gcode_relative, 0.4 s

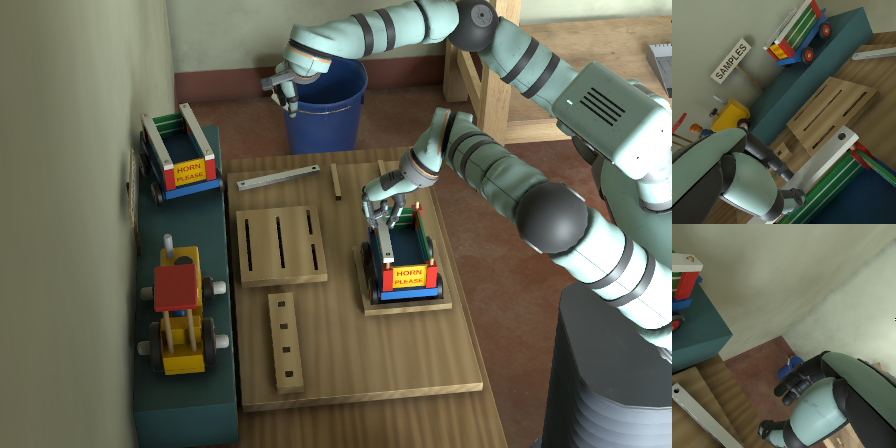R 687 -350 182, 0 0 -100, 25 -97 0, 27, tips 13 20 104, 18 59 105, 3 59 105. L 551 -65 148, 0 0 -100, -100 -4 0, 5, tips 13 -26 104, 13 -50 105, 6 -38 53. Base. Camera 714 1273 1339, -5 -75 -66, -100 7 0

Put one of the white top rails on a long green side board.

T1 G91 G1 X0.0 Y0.0 Z0.0 A0.0 B0.0 C0.0 S27.6
T2 G91 G1 X0.3 Y-0.4 Z-11.5 A0.0 B0.2 C0.6 S0.0
